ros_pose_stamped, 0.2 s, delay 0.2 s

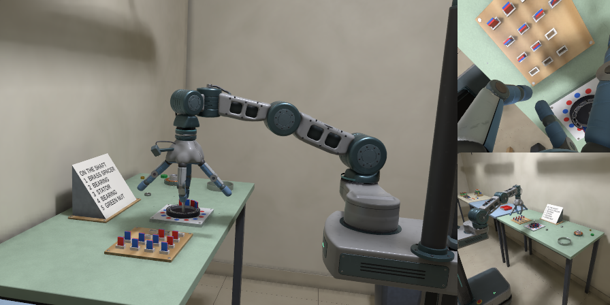R 570 28 128, 0 0 -100, 16 -99 0, 13, tips 0 -16 157, 124 0 138, 0 16 158, -124 0 139. Base. Camera 186 1176 456, 22 -96 -16, -97 -23 5
pose: {position: {x: 0.5699, y: 0.0285, z: 0.1284}, orientation: {x: 0.997, y: 0.080, z: 0.000, w: 0.002}}
gripper: {position: 0.0133}
thumb: {thumb_x: 0.0000, thumb_y: -0.0161, thumb_z: 0.1574}
index: {index_x: 0.1237, index_y: 0.0000, index_z: 0.1384}
middle: {middle_x: 0.0000, middle_y: 0.0162, middle_z: 0.1576}
ring: {ring_x: -0.1235, ring_y: 0.0000, ring_z: 0.1386}
base: {forward: 0.0000, left: 0.0000, turn_left: 0.000}

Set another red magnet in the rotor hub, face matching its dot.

pose: {position: {x: 0.5396, y: 0.1107, z: 0.1113}, orientation: {x: 1.000, y: 0.026, z: 0.000, w: 0.001}}
gripper: {position: 0.0135}
middle: {middle_x: 0.0000, middle_y: 0.0161, middle_z: 0.1576}
ring: {ring_x: -0.1235, ring_y: 0.0000, ring_z: 0.1381}
